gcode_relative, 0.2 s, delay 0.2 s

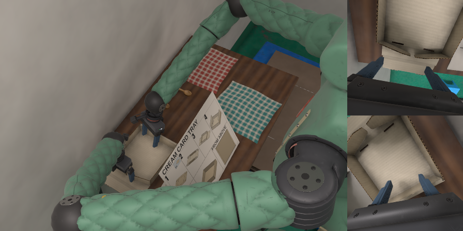R 701 -49 54, 4 23 -97, 91 -41 -6, 70. L 720 149 66, 0 -1 -100, -100 9 0, 110. Base. Camera 136 738 1534, 29 -51 -81, -87 -49 -1

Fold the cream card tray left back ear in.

T1 G91 G1 X0.4 Y1.9 Z-4.8 A1.0 B-1.9 C6.5 S70.0
T2 G91 G1 X0.8 Y1.7 Z-11.0
